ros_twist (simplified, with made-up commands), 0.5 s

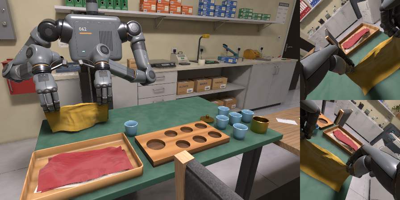R 430 -228 119, 0 6 -100, 100 5 1, 0, tips 17 41 122, 24 57 123, 6 57 124, -13 53 121. L 430 -52 118, 0 -4 -100, -100 6 0, 0, tips 16 -40 125, 24 -53 126, 6 -53 126, -13 -48 121. Base. Camera 1167 -159 381, -86 39 -34, 42 91 1

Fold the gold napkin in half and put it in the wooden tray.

right_twist: {linear: {x: 0.059, y: -0.002, z: 0.150}, angular: {x: 0.00, y: -0.02, z: 0.00}}
right_gripper: {position: 0.000}
right_thumb: {thumb_x: 0.000, thumb_y: 0.000, thumb_z: 0.000}
right_index: {index_x: 0.000, index_y: 0.000, index_z: 0.000}
right_middle: {middle_x: 0.000, middle_y: 0.000, middle_z: 0.000}
right_ring: {ring_x: 0.000, ring_y: 0.000, ring_z: 0.000}
left_twist: {linear: {x: 0.060, y: -0.003, z: 0.149}, angular: {x: 0.00, y: -0.04, z: 0.00}}
left_gripper: {position: 0.000}
left_thumb: {thumb_x: 0.000, thumb_y: 0.000, thumb_z: 0.000}
left_index: {index_x: 0.000, index_y: 0.000, index_z: 0.000}
left_middle: {middle_x: 0.000, middle_y: 0.000, middle_z: 0.000}
left_ring: {ring_x: 0.000, ring_y: 0.000, ring_z: 0.000}
cmd_vel: {linear: {x: 0.000, y: 0.000}, angular: {z: 0.000}}
